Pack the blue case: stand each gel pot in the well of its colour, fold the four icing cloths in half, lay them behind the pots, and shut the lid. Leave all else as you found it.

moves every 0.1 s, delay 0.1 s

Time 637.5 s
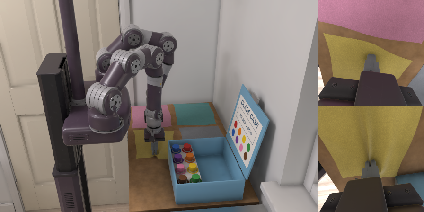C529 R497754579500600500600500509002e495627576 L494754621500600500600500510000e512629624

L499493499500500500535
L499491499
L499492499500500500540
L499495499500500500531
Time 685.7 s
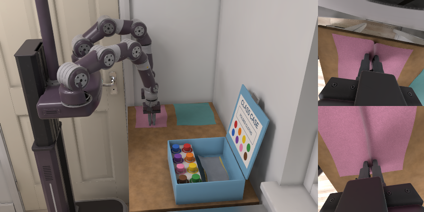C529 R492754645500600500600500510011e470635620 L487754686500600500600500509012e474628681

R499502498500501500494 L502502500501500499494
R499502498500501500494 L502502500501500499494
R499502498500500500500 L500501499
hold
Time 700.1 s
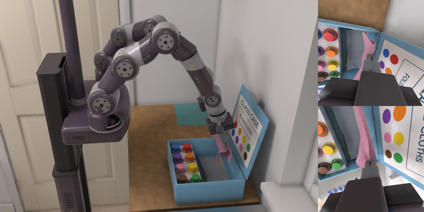C529 R570699517530595503595470509002e510589515 L565699558530595504595469509002e500599581

R510534499500500494500 L511535499500500494500
R508533502500500495500 L508533502500500494500
R506530503500500495500 L506530503500500495500
R504526503500500495500 L505526502500500495500
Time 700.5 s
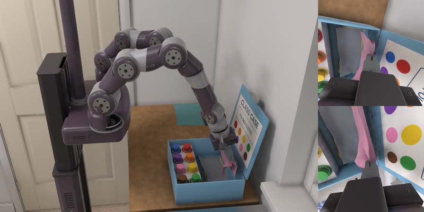C529 R575714514537593504592463509002e515601513 L571714556537593504592462509002e505611577

R504522503500500496500 L505522502500500496500
R504517502500500497500 L505518502500500497500
R503513502 L504515502500500498500
R502509502500500498500 L502510501500500498500
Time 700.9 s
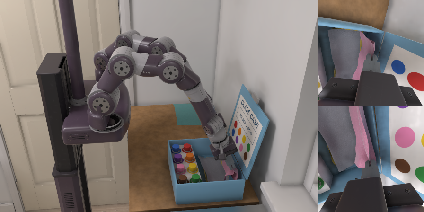C529 R578724514542591504590458509002e513614514 L573724556542591505590458508002e507620576

R501506502 L500506501
L499502501
hold
hold
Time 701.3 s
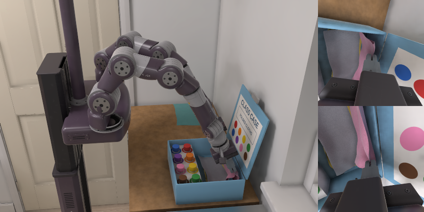C529 R579727515543590504590457509002e513618514 L574727556543590505590456508002e507623576

hold
hold
hold
R499499502 L499498502
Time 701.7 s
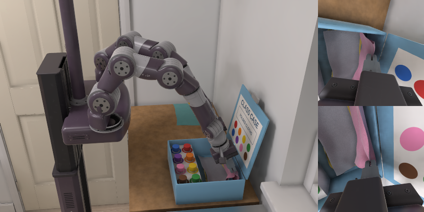C529 R579727515543590504590457509002e513618514 L574727556543590505590457508002e507624576

hold
hold
R498498501
hold
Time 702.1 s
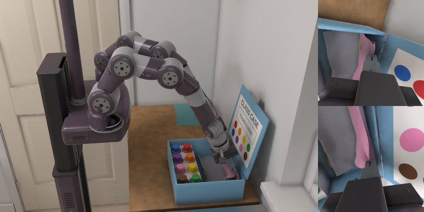C529 R579727515543590504590457509002e513618514 L574727557543590505590457508002e507623576

hold
hold
hold
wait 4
R500500501500500498500 L499500501
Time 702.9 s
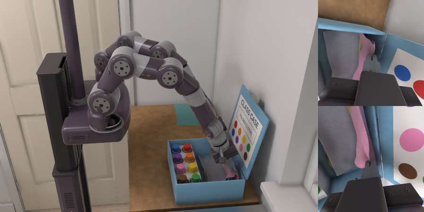C529 R579727515543590504590457509002e513618514 L574727557543590505590457508002e507623576

R502501501500500496500
R503502501501500494500 L500501501
R503503501501500493500 L500503501
R502505501500500494500 L499507501
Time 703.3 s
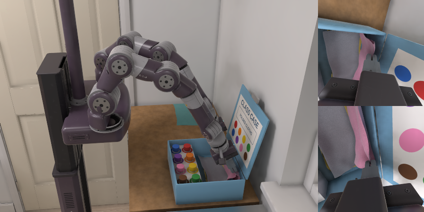C529 R580728515548588505587452509002e508622514 L574728557543590505590457508002e507624576

R500508501e494511501 L498509501499500502500e502511502
R496509501500500502500e505505500 L496509501499500504500
R492508500500500506500 L492508500499501506500
R489505500499501508500 L490506500499501506500
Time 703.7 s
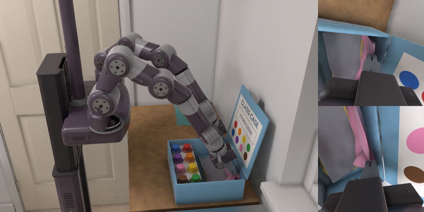C529 R580731515551586505586449508002e506628514 L574731557540591504591459509002e508627577

R486505500499501509500 L488506500499500506500
R486504500499500509500 L487505500500500506500
R486505499499500509500 L487505500500500507500
R486505499499500509500 L487505500499500507500
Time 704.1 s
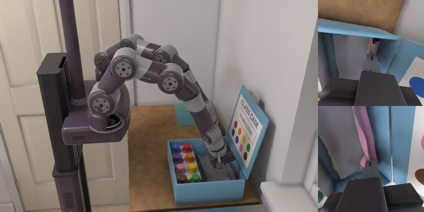C529 R575734515539592504591460508002e514622514 L570734556532595503594468509002e510627576

R485506500499500509500 L487506500499500507500
R486506500499500510500 L487507500499500507500
R486507500499500510500 L486508500499500507500
R485508500500500509500 L486509500499500508500
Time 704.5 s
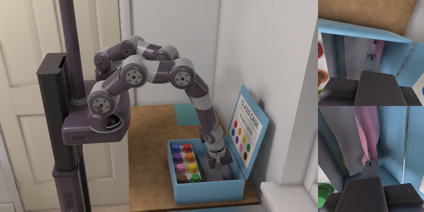C529 R570737514526596502596474509002e525618514 L564737556522597502597478509002e511628576

R486508500499500508500 L486508500499500508500
R486508499499500508500 L486508500499500508500
R486507498499500509500 L486508500499500507500
R487507498499500509500 L487508500499500507500
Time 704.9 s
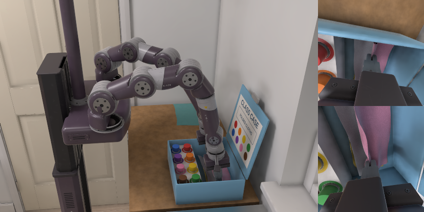C529 R564741514513599502599487509002e529619514 L559741555511599501599489509002e512631576

R489506499499500508500 L489507500499500507500
R491504500499500506500 L491505500499500505500
R493502501499500503500 L494503500500500503500
hold
